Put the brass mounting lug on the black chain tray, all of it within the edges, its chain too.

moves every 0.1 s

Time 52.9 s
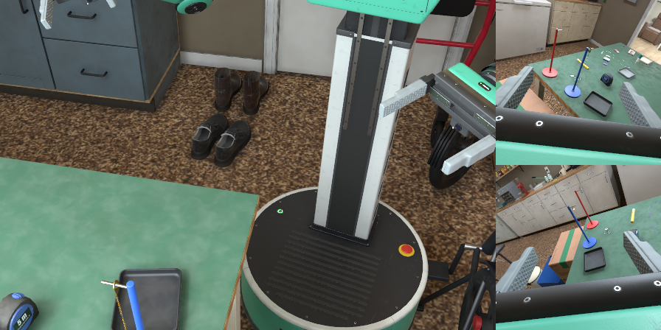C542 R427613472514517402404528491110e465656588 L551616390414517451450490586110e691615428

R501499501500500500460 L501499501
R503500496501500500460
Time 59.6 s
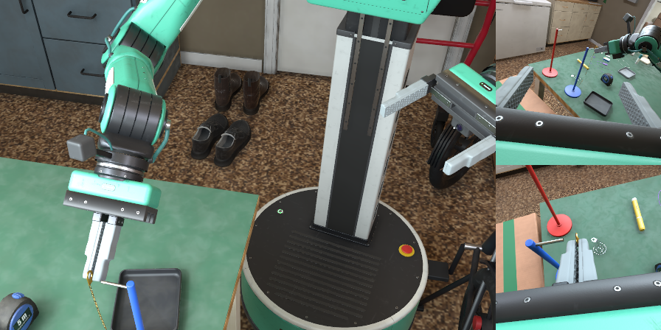C542 R447647359479561424404500527003e445644487 L552616390414517451450490586110e691614429

R490494525500497500500
R505498535501494499500
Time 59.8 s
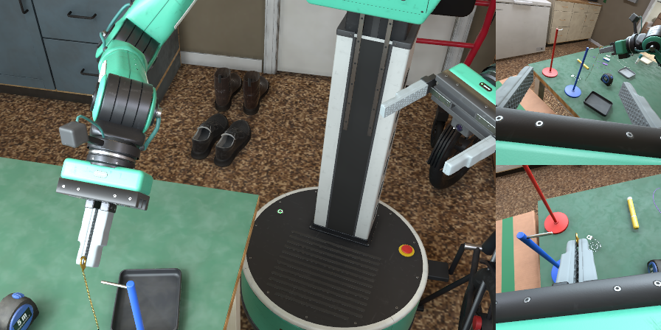C542 R446646365481562423403500524003e441644492 L552616390414517452450490586110e691614429

R513500540502492499500
R514500540502493500500
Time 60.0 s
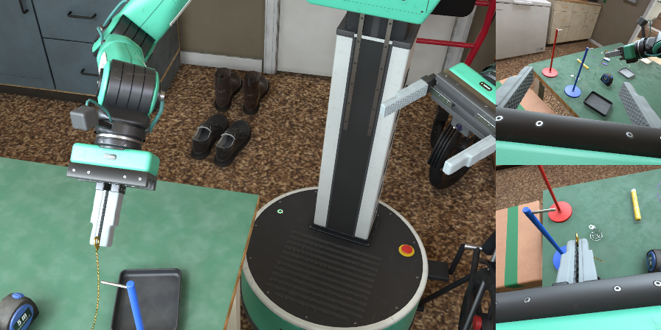C542 R449646373486563423402500518003e438645498 L552616390414517452450490586110e691614429

R514501539501493500500
R514501536501494499500
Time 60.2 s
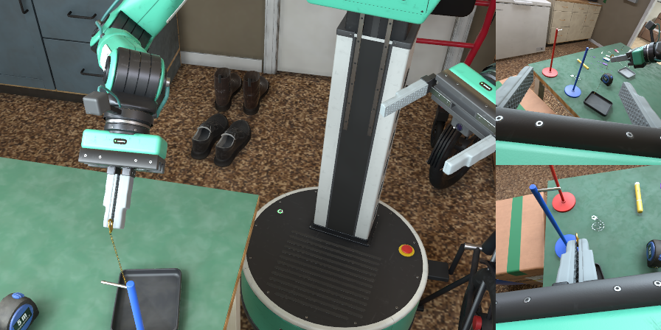C542 R452647381489563423401500513003e436646505 L552616390414517452450490586110e691614429

R511501529501495499500
R507501520501496500500
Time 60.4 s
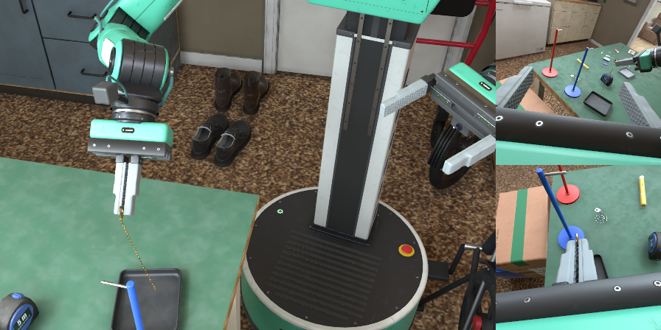C542 R454647387492564423401500510003e434646511 L552616390414517451450490586110e691614429

R503500510501498500500
R502499504
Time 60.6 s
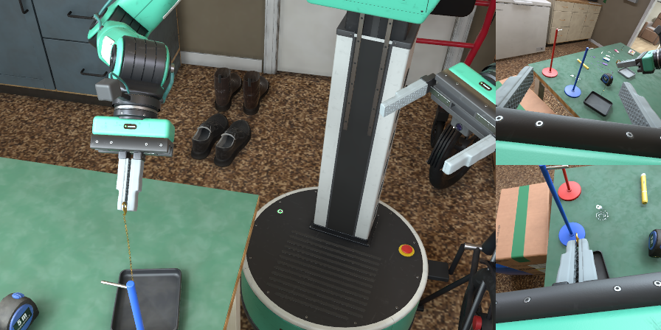C542 R455647388493564424400500509003e433646512 L552616390414517451450490586110e691614429

hold
hold
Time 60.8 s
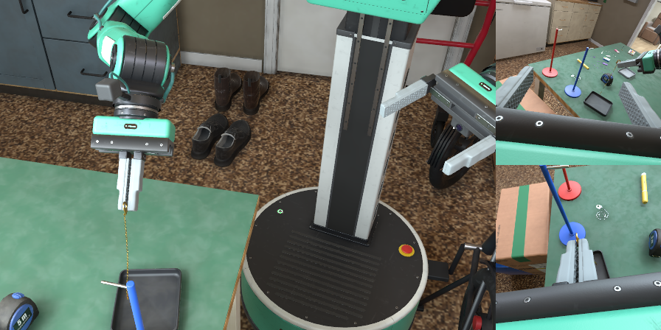C542 R455647388493564424400500509003e433646512 L552616390414517451450490586110e691614429

hold
hold
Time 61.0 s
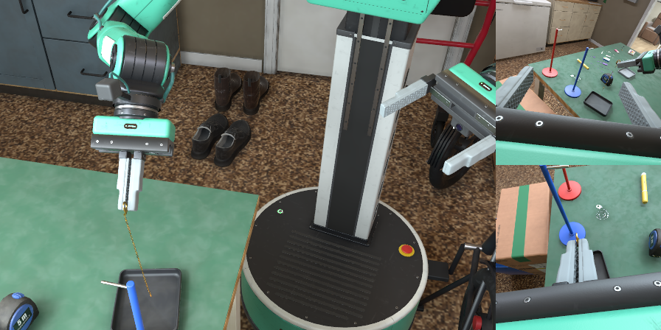C542 R455647388493564424400500509003e433646512 L552616390414517451450490586110e691614429

hold
hold
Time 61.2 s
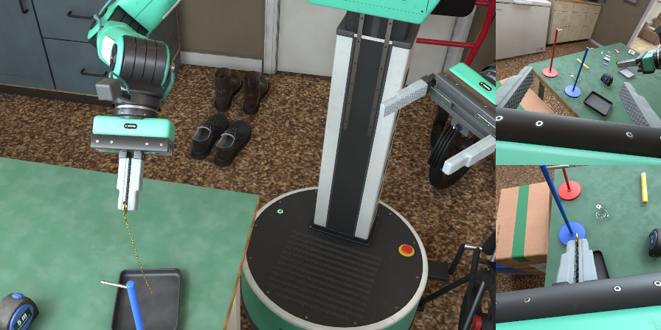C542 R455647388493564424400500509003e433646512 L552616390414517451450490586110e691614429

hold
hold
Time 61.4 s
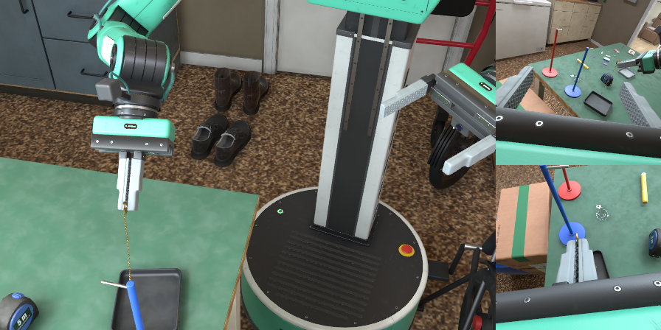C542 R455647388493564424400500509003e433646512 L552616390414517451450490586110e691614429

hold
hold
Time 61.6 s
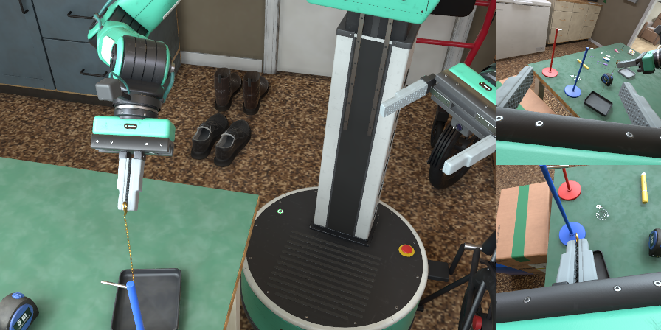C542 R455647388493564424400500509003e433646512 L552616390414517451450490586110e691614429

hold
hold
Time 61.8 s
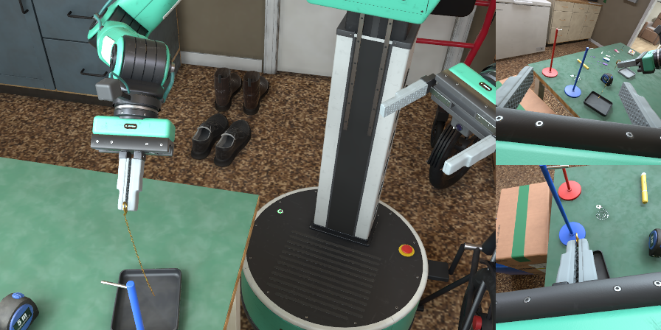C542 R455647388493564424400500509003e433646512 L552616390414517451450490586110e691614429

hold
hold
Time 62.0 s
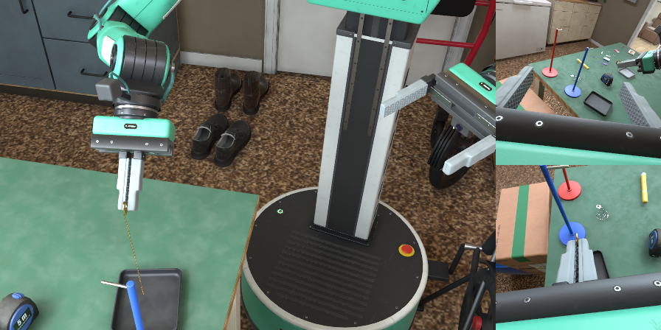C542 R455647388493564424400500509003e433646512 L552616390414517451450490586110e691614429

hold
hold
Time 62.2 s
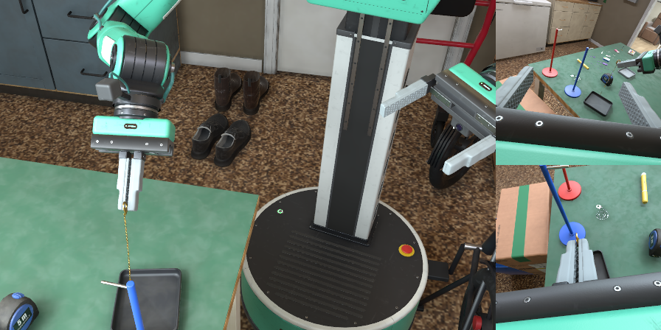C542 R455647388493564424400500509003e433646512 L552616390414517451450490586110e691614429

hold
hold
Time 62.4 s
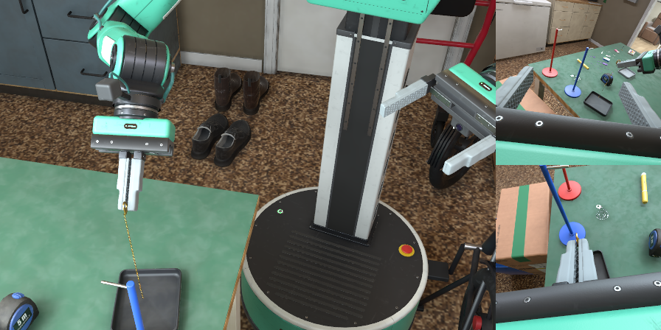C542 R455647388493564424400500509003e433646512 L552616390414517451450490586110e691614429

hold
hold
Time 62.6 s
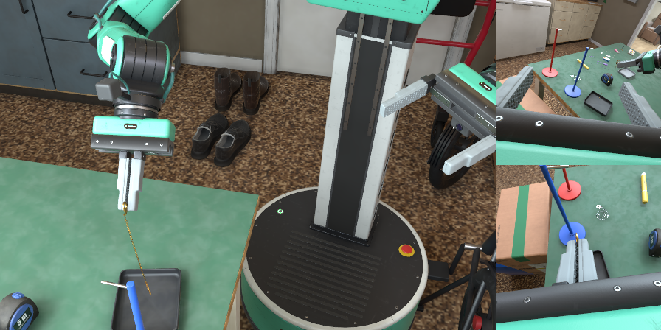C542 R455647388493564424400500509003e433646512 L552616390414517451450490586110e691614429

hold
hold
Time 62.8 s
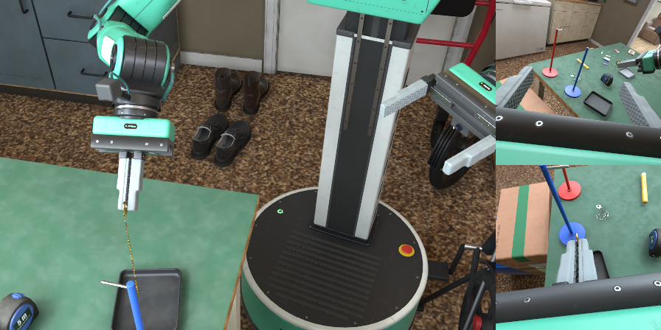C542 R455647388493564424400500509003e433646512 L552616390414517451450490586110e691614429

hold
hold
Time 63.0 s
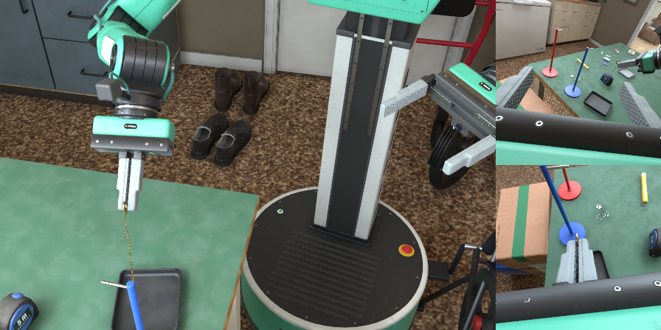C542 R455647388493564424400500509003e433646512 L552616390414517451450490586110e691614429

hold
hold
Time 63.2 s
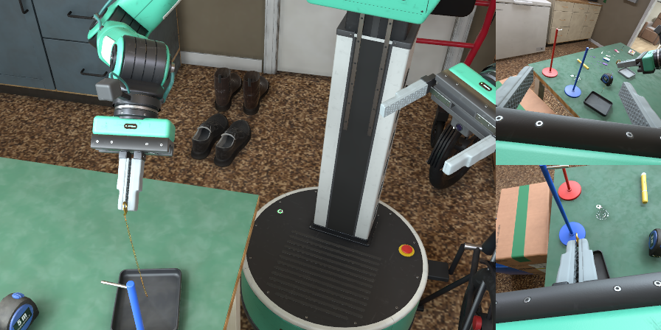C542 R455647388493564424400500509003e433646512 L552616390414517451450490586110e691614429

hold
hold
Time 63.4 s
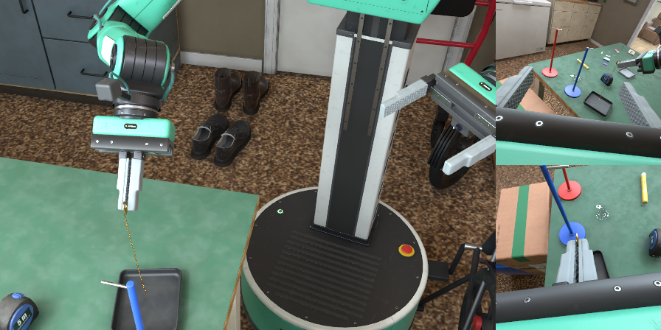C542 R455647388493564424400500509003e433646512 L552616390414517451450490586110e691614429

hold
hold
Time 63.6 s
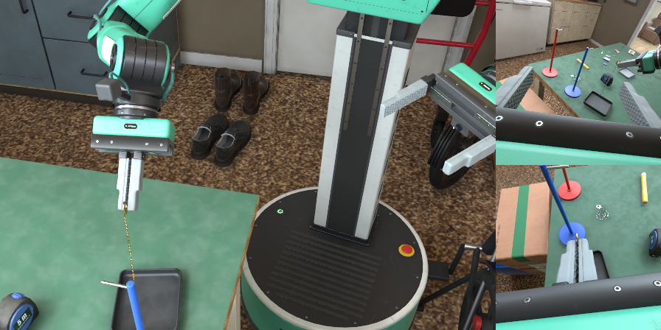C542 R455647388493564424400500509003e433646512 L552616390414517451450490586110e691614429

hold
hold
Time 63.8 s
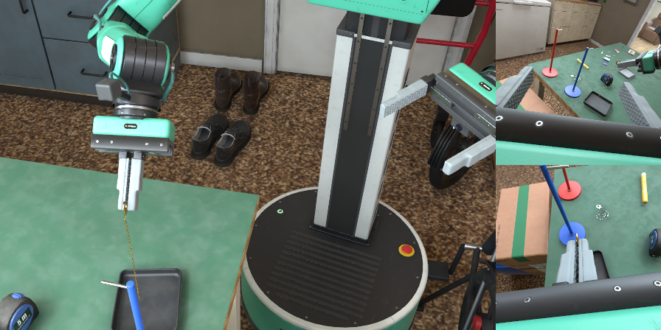C542 R455647388493564424400500509003e433646512 L552616390414517451450490586110e691614429

hold
hold
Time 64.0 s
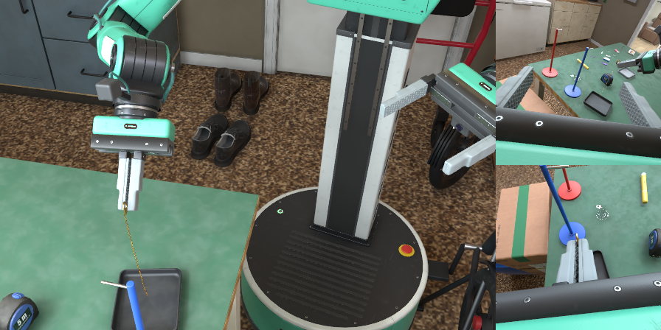C542 R455647388493564424400500509003e433646512 L552616390414517451450490586110e691614429

hold
hold
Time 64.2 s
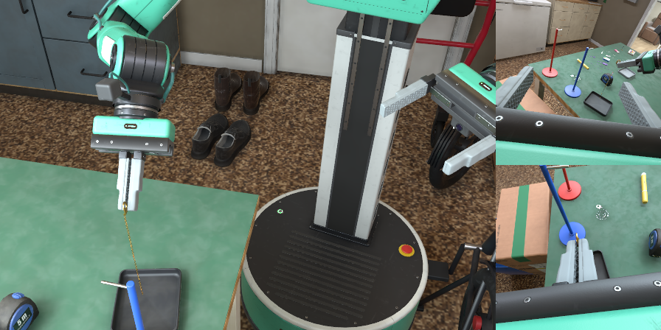C542 R455647388493564424400500509003e433646512 L552616390414517451450490586110e691614429

hold
hold
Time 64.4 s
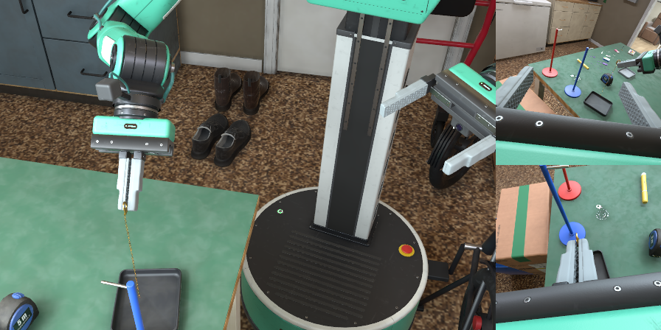C542 R455647388493564424400500509003e433646512 L552616390414517451450490586110e691614429

hold
R500507501
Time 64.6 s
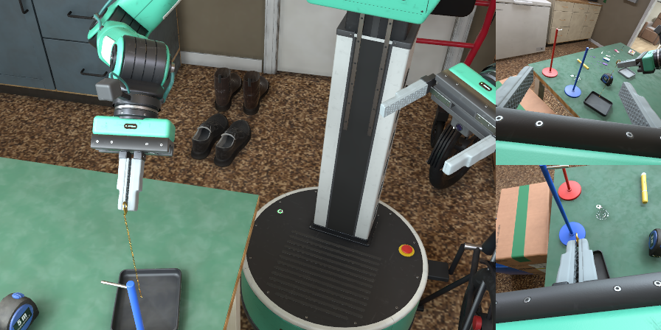C542 R455647388493564424400500509003e433646512 L552616390414517451450490586110e691614429

R501516501
R501523501
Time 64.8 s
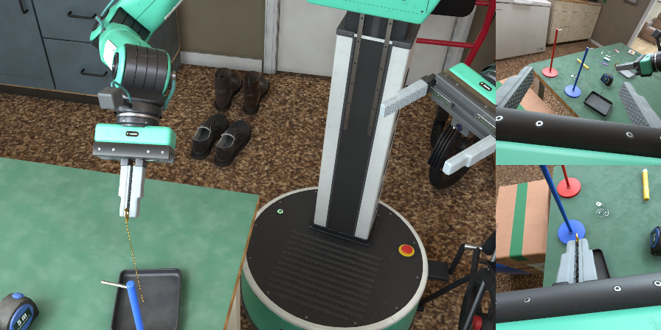C542 R455651388493564424400500509003e434647513 L552616390414517451450490586110e691614429

R501525501
R502527501
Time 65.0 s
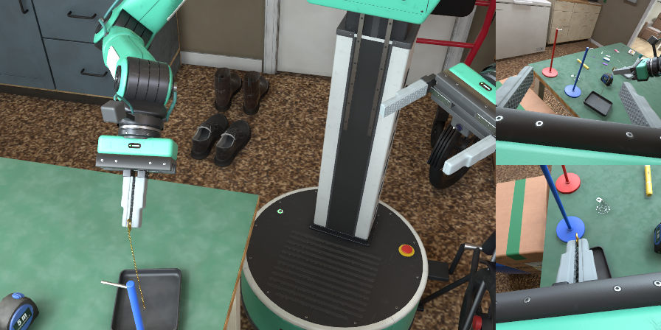C542 R455657388493564424400500509003e435649515 L552616390414517451450490586110e691614429

R502528502
R502532504
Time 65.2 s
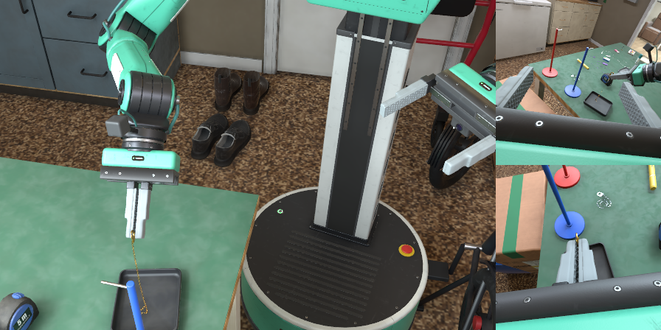C542 R456664388493564424400500509003e437651517 L552616390414517451450490586110e691614429

R501534506
R501537508
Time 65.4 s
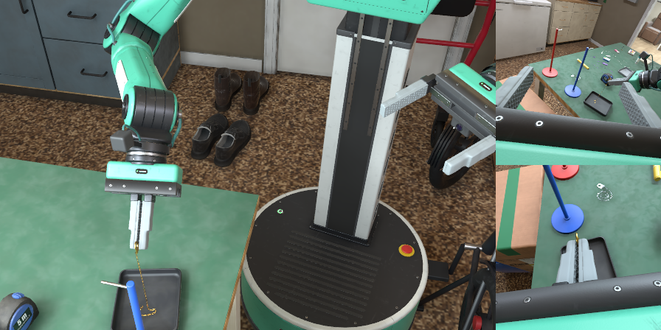C542 R456671389493564424400500509003e438653519 L552616390414517451450490586110e691614429

R501538509
R501539509
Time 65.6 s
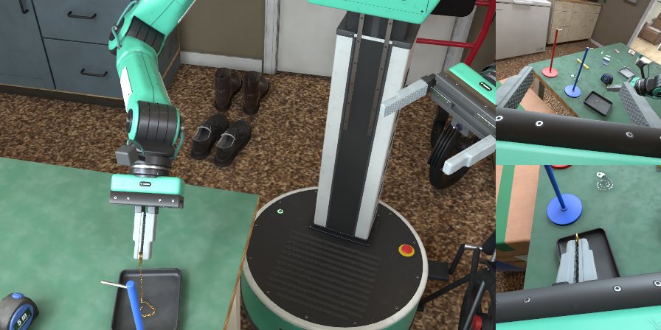C542 R456678390493564424400500509003e440655522 L552616390414517451450490586110e691614429

R501538509
R501538509
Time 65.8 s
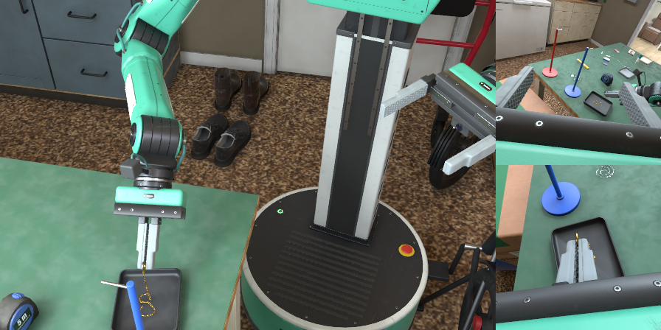C542 R456688392493564424400500509003e442658525 L552616390414517451450490586110e691614429

R501537509
R501532509
